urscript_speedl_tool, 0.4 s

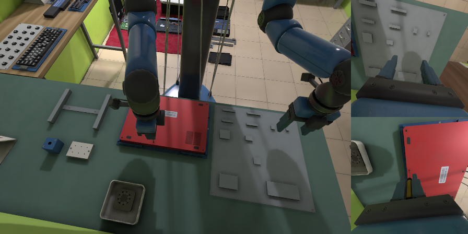R -68 532 261, 0 100 0, 4 0 100, 18. L 368 497 263, 0 100 -1, 99 -1 -16, 63. Base. Camera 633, 1 86 52, 100 -2 0

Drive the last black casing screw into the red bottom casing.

speedl(in_tool([0.000, 0.000, 0.000, 0.01, 0.01, 2.08]), a=5) # right
rq_move(254) # right
speedl(in_tool([0.000, 0.000, 0.000, 0.00, 0.00, 0.00]), a=5) # left
rq_move(84) # left
set_base([0.000, 0.000, 0.000])
